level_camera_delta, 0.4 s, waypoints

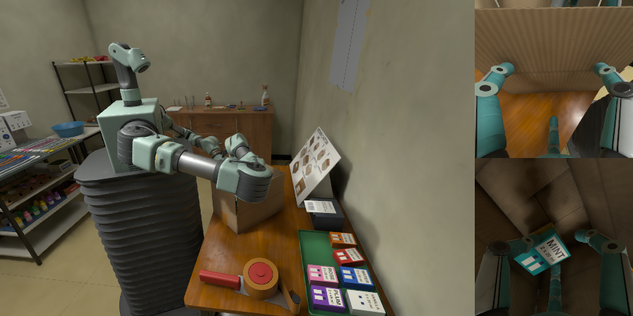R -13 555 769, 0 100 -1, -41 -1 -91, 64, tips 0 -33 146, 40 23 147, -33 23 148. L -47 561 905, 47 53 -71, -57 -43 -70, 135, tips 0 75 147, 66 -38 146, -65 -38 147. Base. Camera 662, -1 44 90, 100 3 0

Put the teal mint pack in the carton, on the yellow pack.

R486546504500500500485t500506498i500501500m506493499 L500500500500500500501t500500500i500499500m500500500 B500500500
